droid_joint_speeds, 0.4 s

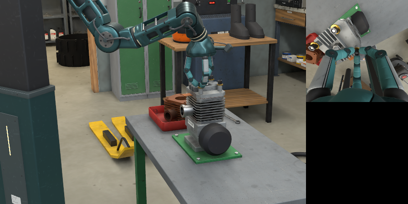R joints 70 27 86 33 -90 129, 296 -431 258, -1 0 -100, -98 21 1, 14, tips 0 -16 151, 13 7 152, -13 8 152. Torso joints 828. Base. Camera -1030 -1164 664, 78 55 -30, 57 -82 -3

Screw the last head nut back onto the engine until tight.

[0.05, 0.27, -0.49, 0.32, -0.61, -1.11, 0.97, 0.000, 0.012, -0.003, -0.012, -0.008, -0.005, 0.018, -0.011, -0.007, 0.000, 0.000, 0.000, 0.000]
